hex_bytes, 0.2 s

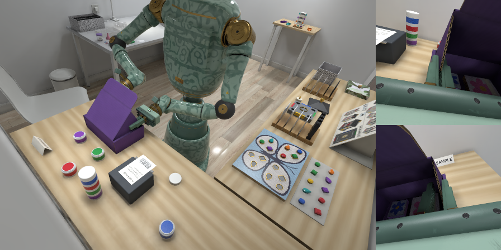R -342 577 779, -64 25 -72, -75 0 66, 15. L -186 598 640, -65 8 -75, -76 0 65, 2. Base. Camera 1496, 7 66 75, 99 -10 0

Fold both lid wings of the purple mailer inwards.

80981261A8197F77EBDE5800800800800800800FF9800800800
